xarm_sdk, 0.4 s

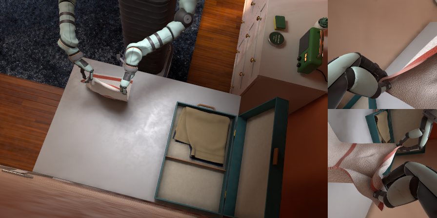R 633 -140 261, 57 -5 -82, 10 100 1, 0, tips 14 38 102, 18 49 106, 4 45 105. L 634 62 262, 26 0 -97, -97 1 -26, 0, tips 13 -38 103, 18 -47 106, 3 -43 103. Base. Camera 1087 303 1495, -32 -2 -95, -26 96 7
right.set_servo_cartesian([633.5, -139.8, 261.4, 179.5, 35.0, 174.1])
right.set_gripper_position(0)
right.move_thumb(14.1, 37.8, 102.3)
right.move_index(17.5, 49.5, 105.9)
right.move_middle(4.2, 45.1, 104.8)
left.set_servo_cartesian([634.2, 61.9, 262.0, -165.1, 0.2, -90.3])
left.set_gripper_position(0)
left.move_thumb(13.4, -37.7, 102.5)
left.move_index(18.0, -47.1, 105.6)
left.move_middle(3.2, -43.4, 103.5)
base.move(0.0, 0.0, 0.0)

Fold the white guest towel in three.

right.set_servo_cartesian([633.4, -140.1, 261.4, 179.5, 35.1, 174.2])
right.move_thumb(17.1, 61.5, 89.1)
right.move_index(16.4, 26.0, 94.6)
right.move_middle(4.3, 36.1, 99.8)
left.set_servo_cartesian([634.3, 62.1, 262.1, -165.1, 0.2, -90.3])
left.move_thumb(16.7, -62.1, 88.3)
left.move_index(16.3, -25.7, 94.9)
left.move_middle(4.1, -37.5, 100.4)
